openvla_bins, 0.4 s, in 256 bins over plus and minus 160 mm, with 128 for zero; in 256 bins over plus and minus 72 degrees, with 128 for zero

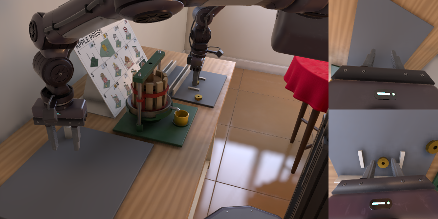R 139 -127 1364, -4 84 55, -24 52 -82, 42. L -241 86 760, -5 84 55, -100 -3 -4, 42. Base. Camera 663, 5 -84 -55

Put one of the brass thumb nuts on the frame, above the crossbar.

128 130 130 128 128 129 97 128 128 128 128 128 128 97 128 128 128
